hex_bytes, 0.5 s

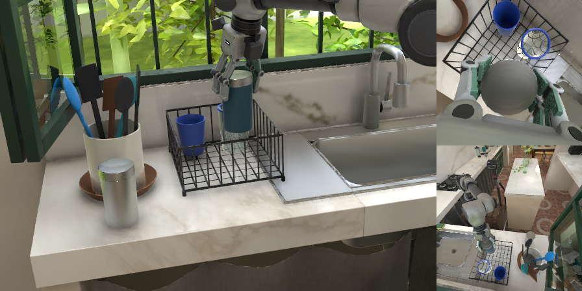R 20 390 1231, -17 95 26, 83 0 55, 68. Camera 609, -2 40 92, 100 5 0

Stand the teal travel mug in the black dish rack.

6B17FDBF4800800800833
